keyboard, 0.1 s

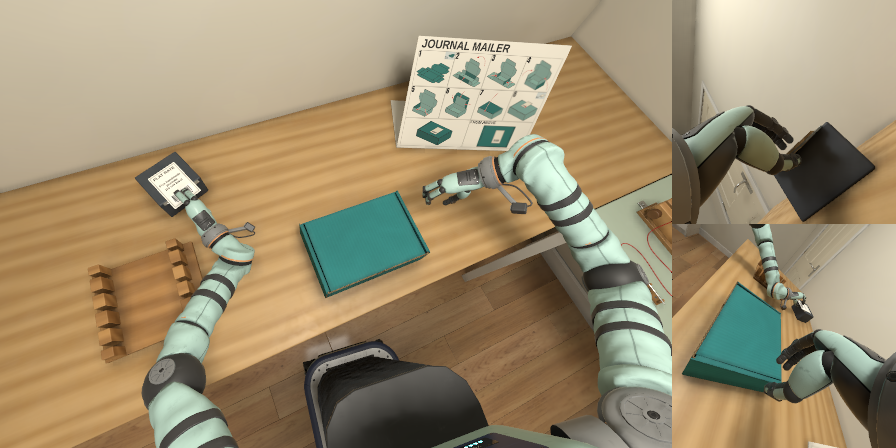R 289 603 306, -9 100 0, -99 -9 5, 30, tips 13 18 104, 18 60 105, 3 60 105. L -312 696 335, -64 44 63, 32 90 -30, 17, tips 13 -25 105, 18 -54 106, 4 -54 105. Base. Camera 774, 8 93 37, 100 -9 0

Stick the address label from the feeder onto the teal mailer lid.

R> x1 L> x11
